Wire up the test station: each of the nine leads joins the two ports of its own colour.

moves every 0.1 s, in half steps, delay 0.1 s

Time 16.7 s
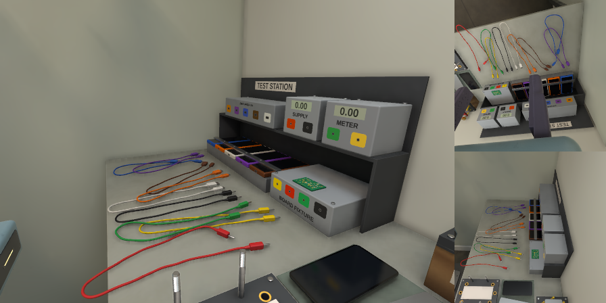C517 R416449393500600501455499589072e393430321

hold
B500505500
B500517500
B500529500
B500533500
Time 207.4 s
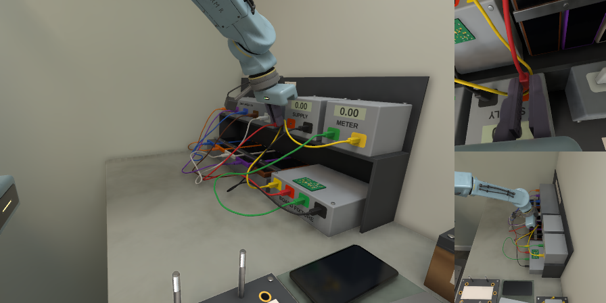C517 R532524395538591519455500589009e460448332

R509498492
R510498498
R510500500
R509500505
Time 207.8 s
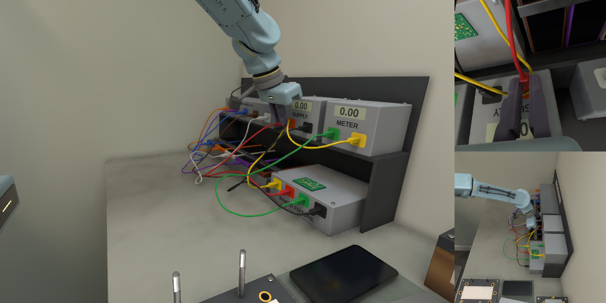C517 R535524394538591519455500589009e460449331

R511498506
R510500503
hold
R503500500501500498500
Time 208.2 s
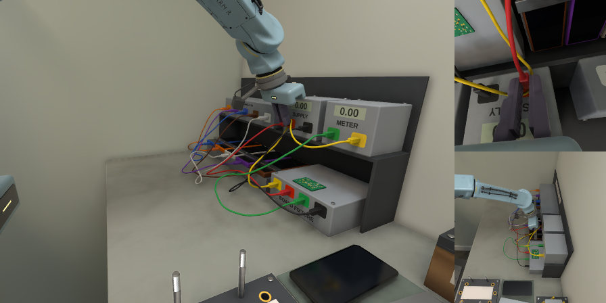C517 R536524395538591519455500589009e461451332

hold
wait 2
R503500500
R506500502
R509500502
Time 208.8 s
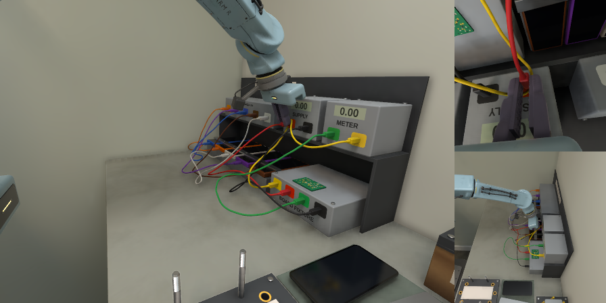C517 R536524395538590520455500589009e462451332

R510500503
R512500505
R513500506
R515500507
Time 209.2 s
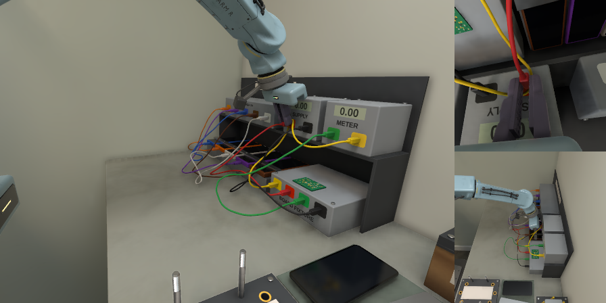C517 R537524396537591519455500589009e462452333

R518500507
R519500508
hold
hold
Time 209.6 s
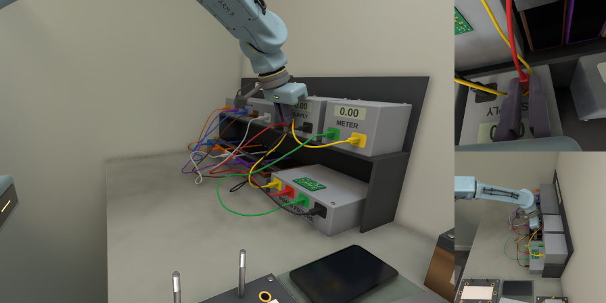C517 R537524396536591518455499590009e463453334

hold
R510500503
R501500498
R501500498
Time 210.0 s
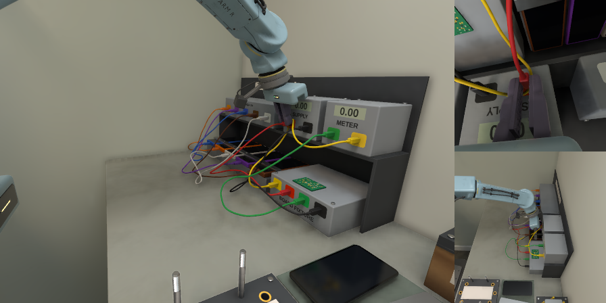C517 R537524396536591519456500590009e462453333

R501500498
hold
hold
R488500498
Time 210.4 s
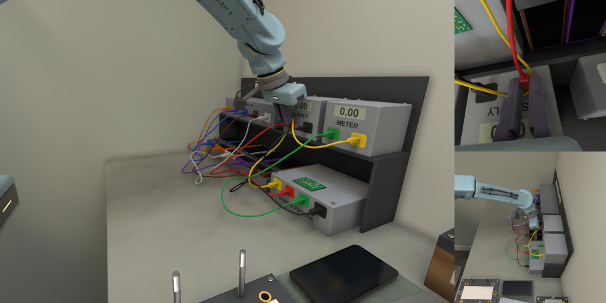C517 R537524396538590520455500589009e462451333

R478502498e494486492
R474502500
R479502503
R487502503
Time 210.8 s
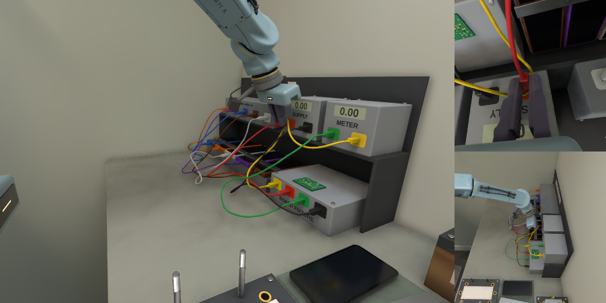C517 R534524395539590519455500589009e461449332

R494500501
R497500500
hold
hold
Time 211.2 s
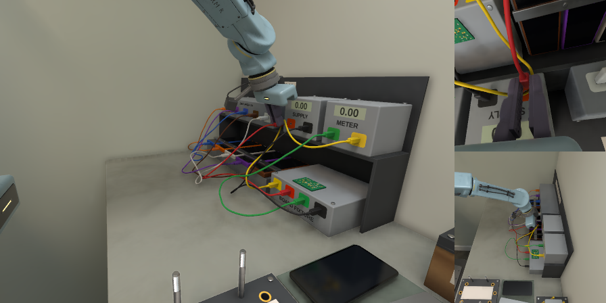C517 R532524396538590519455500589009e460448332

hold
R503500500
R505498497499500502500
R508498494
R509498492
R509500495
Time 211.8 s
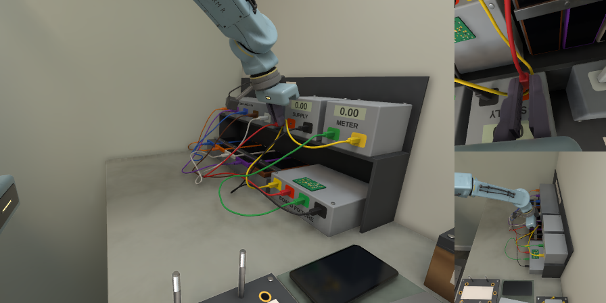C517 R533524395538591519455500589009e460449331

R510500500
R509500505
R511500506
R509500505
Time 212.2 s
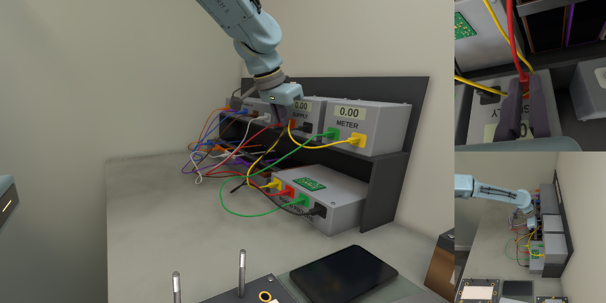C517 R535524395538591519455500589009e461450332

R506500502
hold
hold
R502500501
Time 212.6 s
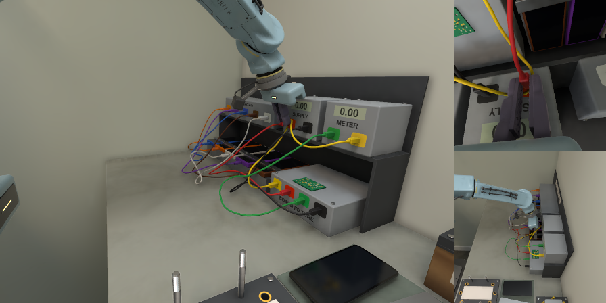C517 R536524395538591519455500589009e462451332

R506500502
R507500504
R509500505
R511500506
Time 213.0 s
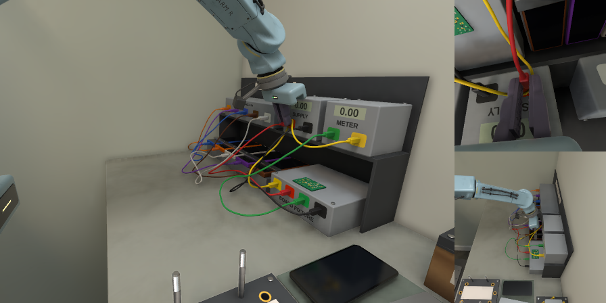C517 R537524396537591519455500589009e462452332

R513500506
R515502507
R518502510
R520502511
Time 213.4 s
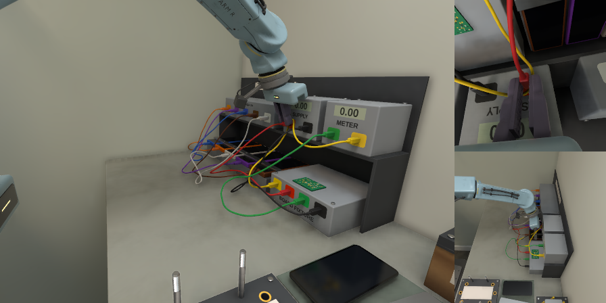C517 R537524396536591518455500590009e463453333

hold
R521502509502498494500
hold
hold
R509502505
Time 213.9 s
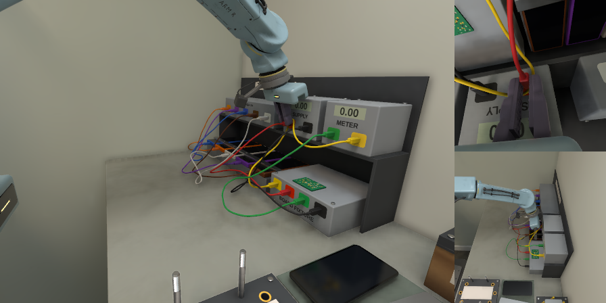C517 R537524396535592518456500590009e463454334

R502502501
R500502500
hold
hold
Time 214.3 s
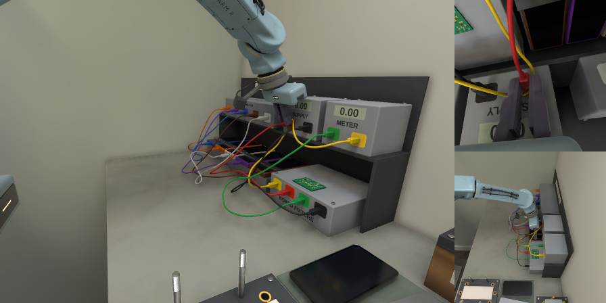C517 R537524396538591519455500589009e462452333

R507500504
R511500506
R512500507
hold
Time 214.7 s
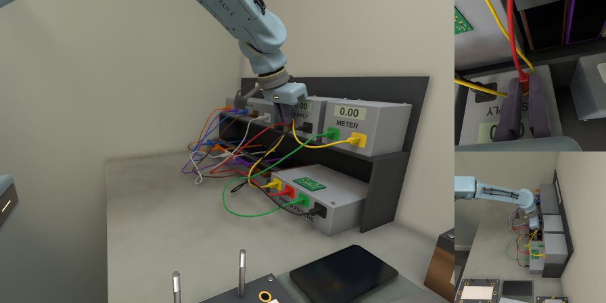C517 R537524396537591518455500589009e463453333

hold
R506502502
R502502501
R502500501
R502500501
